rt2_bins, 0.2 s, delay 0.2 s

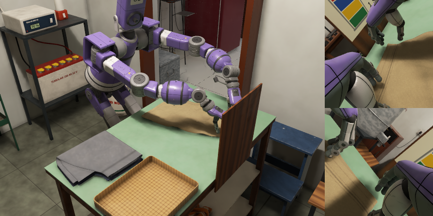R 777 -43 843, 22 -7 -97, 92 35 18, 44, tips 15 17 125, 21 76 126, 4 77 126, -13 76 124. L 730 110 844, 0 0 -100, -76 65 0, 51, tips 15 -14 125, 21 -80 126, 4 -80 126, -13 -77 123. Base. Camera 1353 -1155 1766, -55 63 -54, 76 65 -2

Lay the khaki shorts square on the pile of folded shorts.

0 115 122 144 131 134 121 70 128 128 128 128 128 128 128 128 128 128 128 128 120 129 144 128 127 148 69 128 128 128 128 128 128 128 128 128 128 126 128 128 128 128
